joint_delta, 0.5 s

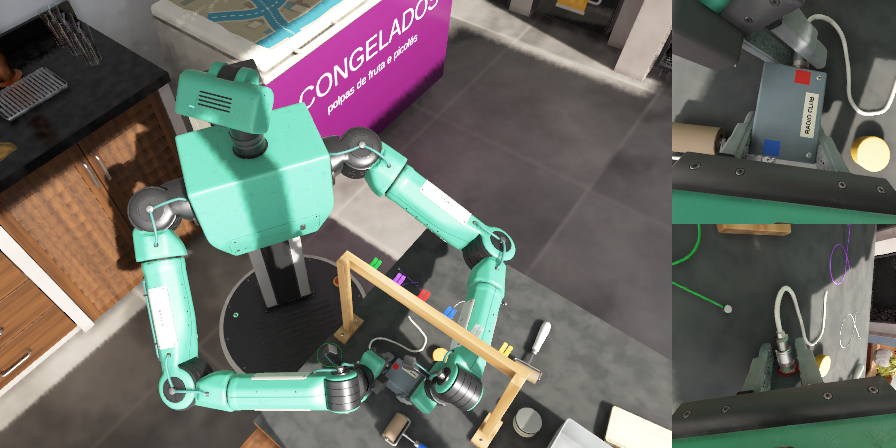R joints 55 9 -65 87 -89 76 -146, 492 160 831, -38 62 -69, -36 59 73, 27. L joints 61 37 -62 86 -84 105 -102, 564 195 826, -43 -26 -86, -51 86 0, 60. Torso joints 560. Base. Camera 939 -44 2047, -58 15 -80, 32 94 -6

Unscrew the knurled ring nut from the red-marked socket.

R556480449515427541579473 L499501500503497496501490
